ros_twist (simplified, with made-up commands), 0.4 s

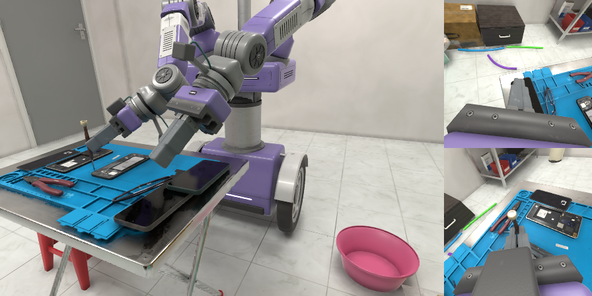R 664 -99 80, 52 -66 -54, -79 -62 0, 7. L 753 169 121, 70 -31 -64, -40 -92 0, 0. Camera 1045 421 272, -84 -42 -35, -44 90 -4

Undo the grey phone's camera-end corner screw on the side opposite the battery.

right_twist: {linear: {x: -0.005, y: -0.006, z: 0.002}, angular: {x: 0.00, y: -0.01, z: 0.64}}
right_gripper: {position: 0.000}
left_twist: {linear: {x: 0.000, y: 0.000, z: 0.000}, angular: {x: 0.00, y: 0.00, z: 0.00}}
left_gripper: {position: 0.000}
